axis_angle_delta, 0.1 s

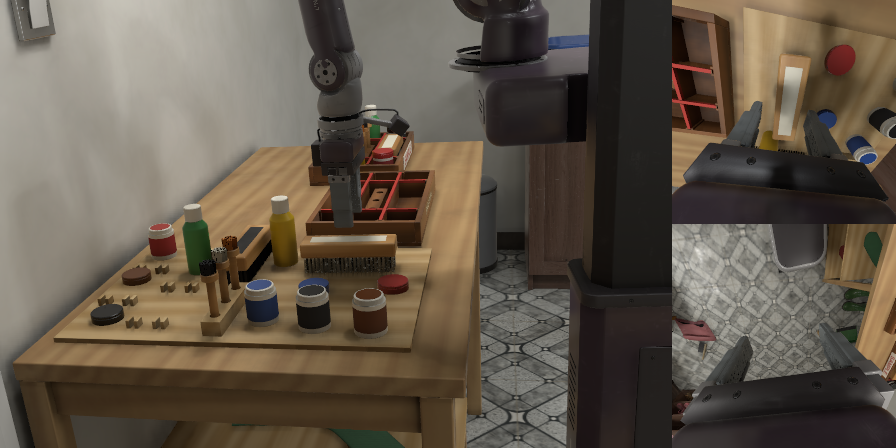R 311 -158 354, 0 0 -100, 0 100 0, 94. L 137 414 101, 0 -1 -100, -99 12 -1, 60. Base. Camera -994 297 480, 94 11 -33, 9 -99 -8

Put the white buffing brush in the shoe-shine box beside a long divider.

right position: 0.0 0.0 0.0
left position: -0.9 0.2 0.1; rotation: -0.01 0.03 1.00 3.5
base: 0.0 0.0 0.0
